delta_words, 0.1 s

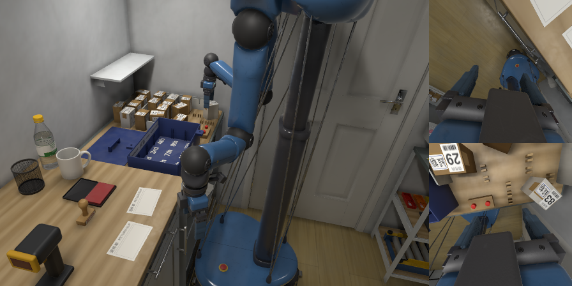R 11 672 1476, 0 100 0, 21 0 98, 94. L -19 671 624, 0 100 0, -38 0 93, 94. Base. Camera 1639, 3 53 85, 100 -6 0

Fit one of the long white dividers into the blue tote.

R left 27 down 3 away 48 tipaway 0 close 37 L up 1 away 1 tipaway 0 B500500500
